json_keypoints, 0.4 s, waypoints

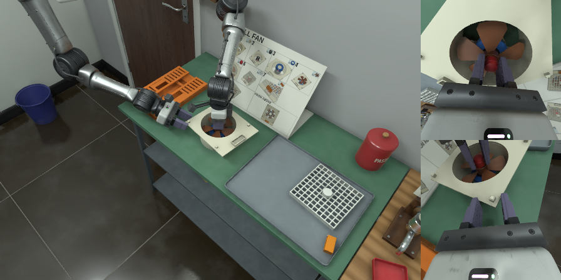R 504 161 73, 60 71 -37, 77 -64 0, 38. L 570 270 82, 0 0 -100, -89 45 0, 25. Base. Camera 1290 -77 958, -58 25 -77, 40 92 0
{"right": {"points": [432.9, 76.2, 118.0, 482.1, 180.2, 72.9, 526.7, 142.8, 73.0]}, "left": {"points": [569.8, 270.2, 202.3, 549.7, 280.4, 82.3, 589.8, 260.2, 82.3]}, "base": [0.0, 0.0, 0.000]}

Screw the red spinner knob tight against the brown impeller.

{"right": {"points": [432.9, 76.2, 117.9, 482.1, 180.2, 72.9, 526.7, 142.8, 72.9]}, "left": {"points": [569.8, 270.2, 202.3, 555.2, 281.6, 82.3, 584.3, 258.9, 82.3]}, "base": [0.1, 0.0, 0.000]}
